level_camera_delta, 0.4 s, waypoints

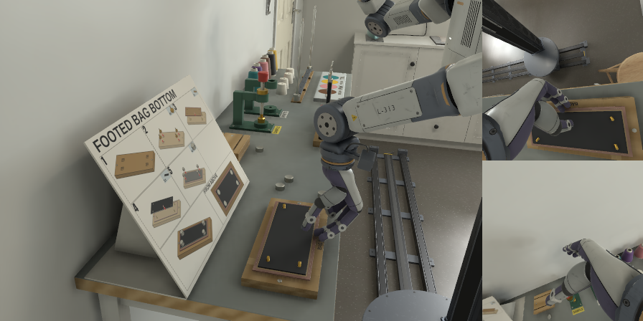R 118 56 1393, -53 57 -62, -71 11 70, 96, tips 15 -12 123, 21 106 124, 4 106 125, -13 107 122, -28 104 102. L 159 475 684, -54 83 -13, -81 -56 -19, 21, tips 13 -16 125, 24 -54 125, 6 -51 127, -10 -43 56, -21 -42 51. Base. Camera 515, 1 43 90, 100 -2 0

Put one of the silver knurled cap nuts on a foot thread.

R500500500500500500500 L504476514502482496509t502493499i499484500m500482499r500503510l501503508 B500500500
